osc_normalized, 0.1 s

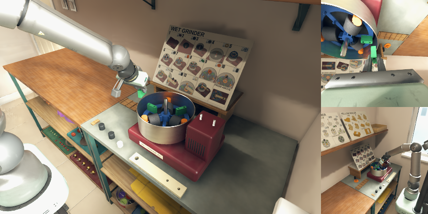R 526 -79 1088, 56 14 -82, -24 97 0, 13. Base. Camera 64 -556 1494, 62 50 -60, 63 -78 0

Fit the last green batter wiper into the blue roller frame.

[-0.057, -0.153, -0.063, -0.001, -0.006, 0.078, 1.00, 0.000, 0.000, 0.000]
